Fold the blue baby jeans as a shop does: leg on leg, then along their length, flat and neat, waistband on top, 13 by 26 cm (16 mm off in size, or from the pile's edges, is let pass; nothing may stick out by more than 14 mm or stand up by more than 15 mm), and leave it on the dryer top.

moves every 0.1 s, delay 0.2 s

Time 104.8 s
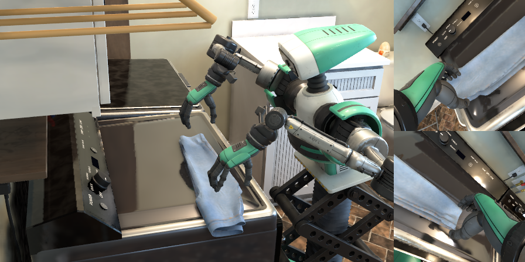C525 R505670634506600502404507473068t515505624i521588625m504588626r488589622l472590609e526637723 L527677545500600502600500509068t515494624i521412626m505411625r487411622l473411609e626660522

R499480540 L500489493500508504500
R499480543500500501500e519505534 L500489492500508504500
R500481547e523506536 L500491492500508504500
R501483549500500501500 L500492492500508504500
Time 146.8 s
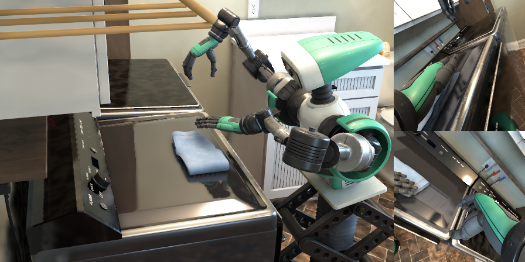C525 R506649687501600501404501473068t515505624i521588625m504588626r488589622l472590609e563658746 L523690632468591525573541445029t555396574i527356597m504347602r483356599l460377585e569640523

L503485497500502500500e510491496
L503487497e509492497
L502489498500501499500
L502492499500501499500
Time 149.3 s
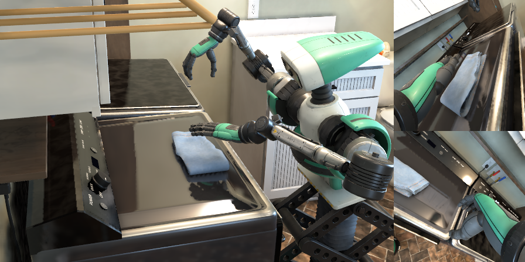C525 R506649687501600501404501473068t515505624i521588625m504588626r488589622l472590609e563658746 L519682597466591525574542447029t555396574i527356597m504347602r483356597l460377585e602646502

L496509484500498500500
L496510486500498500500
L497511488500498501500
L498512491500498501500
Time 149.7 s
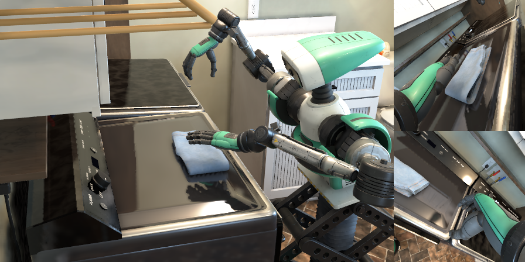C525 R506649687501600501404501473068t515505624i521588625m504588626r488589622l472590609e563658746 L517685589465590524575543449029t555396574i527356597m504347602r483356597l460377585e607650500

L498513492
L498514494500498500500
L498514495
L500514497500499501500
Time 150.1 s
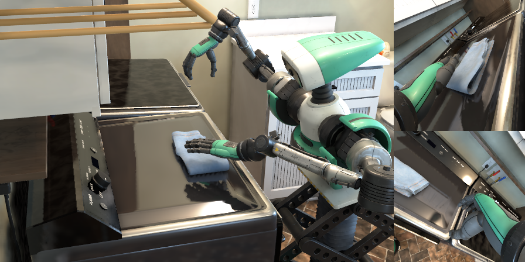C525 R506649687501600501404501473068t515505624i521588625m504588626r488589622l472590609e563658746 L516690585464590524576543451029t555396574i527356597m504347602r483356597l460377585e609653499

L500513497501499501500
L500513498
L500512499500499500500
L500511500
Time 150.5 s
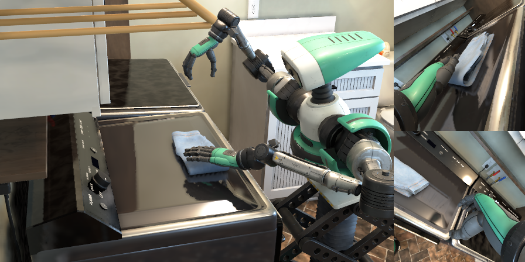C525 R506649687501600501404501473068t515505624i521588625m504588626r488589622l472590609e563658746 L515695583462590523576544452029t555396574i527356597m504347602r483356597l460377585e610656499

L500507501500499500500
hold
hold
hold
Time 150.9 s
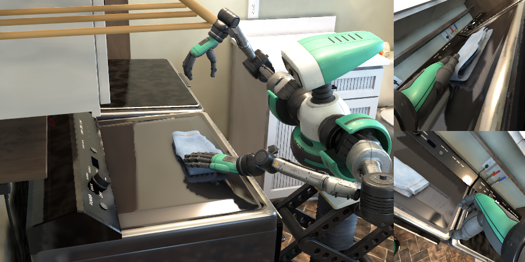C525 R506649687501600501404501473068t515505624i521588625m504588626r488589622l472590609e563658746 L515700583462590523577544454029t555396574i527356597m504347602r483356597l460377585e610658499

L500502500
L500506500
L500508499
L500509499
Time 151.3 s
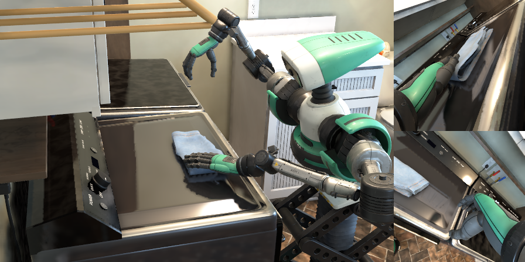C525 R506649687501600501404501473068t515505624i521588625m504588626r488589622l472590609e563658746 L515700583462590523577544454029t555396574i527356597m504347602r483356597l460377585e609658499

L500509500
L500508500
L500506500
hold
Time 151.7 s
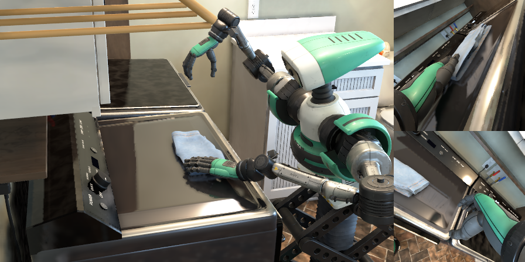C525 R506649687501600501404501473068t515505624i521588625m504588626r488589622l472590609e563658746 L515704583462590523577545454029t555396574i527356597m504346602r483355597l460377585e609660498

Li500501501r499500500
L500503500
L500504500i500502501m500501501
L500504500t501501501
L500504500i500502502m500502502
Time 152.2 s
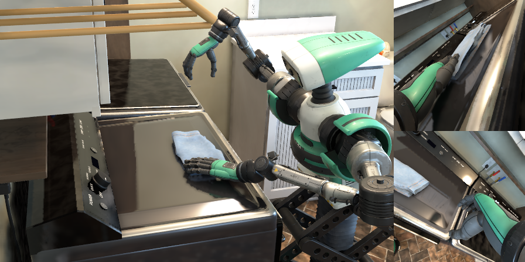C525 R506649688501600501404501473068t515505624i521588625m504588626r488589622l472590609e563658746 L515705583461589523576545454030t555396574i527356596m504346601r482355597l460377585e609660498

L500505500
Lr500500501
hold
Li501502503m500502502
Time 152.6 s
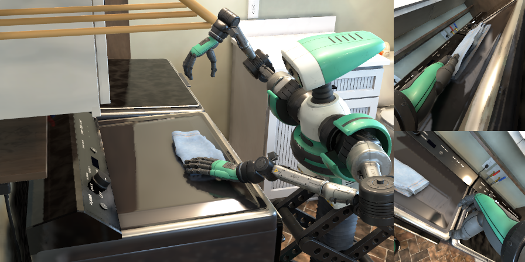C525 R506649688501600501404501473068t515505624i521588625m504588626r488589622l472590609e563658746 L515705583461589523576545454029t555396574i527356596m504346601r482355597l460377585e609660498

L500504499499500500500t502501502
hold
hold
Lt501502501
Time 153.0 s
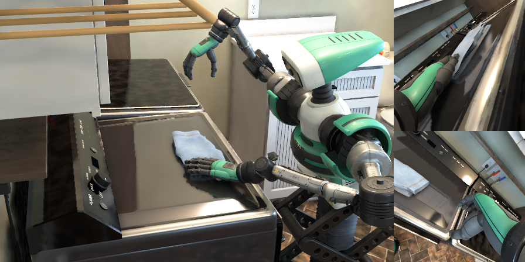C525 R506649688501600501404501473068t515505624i521588625m504588626r488589622l472590609e563658746 L515705583461589524576546454029t555396574i527356596m505347602r482355597l460377585e609661498

L500504500t501501501
L500499500499500498500m499501502
L500493500
L500487499498499498500i500502502r500501501
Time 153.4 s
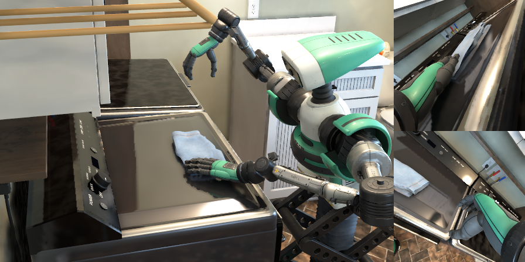C525 R506649688501600501404501473068t515505624i521588625m504588626r488589622l472590609e563658746 L515705583461589523576546454029t555396574i527356597m505347602r482355597l460377585e609661498

L501483498498499498500t500501501r500501500
L502480498498499498500t499500500i500500499m500499499r500500499
L502478496498499497500t499499499i500498498r500499499
L503476495498499497500
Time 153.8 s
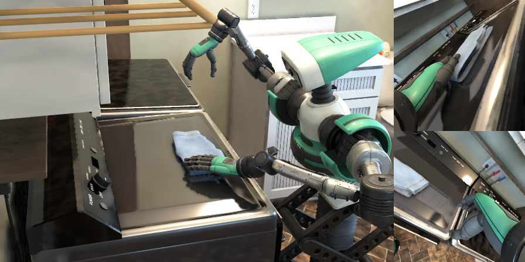C525 R506649687501600501404501473068t515505624i521588625m504588626r488589622l472590609e563658746 L516700582463590522578543454029t557397575i527358599m504348604r482356599l460377585e610658499

L503475493499498497500
L505475492499498497500
L506475491498499497500
L507474489498499497500
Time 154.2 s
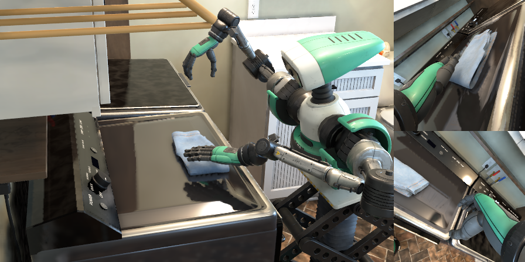C525 R506649687501600501404501473068t515505624i521588625m504588626r488589622l472590609e563658746 L517691580466592519580539455029t556396574i527356597m504346602r482355597l460377585e611655499

L508474488498499497500
L509475486498498497500
L510475485498498496500
L511476485498498496500
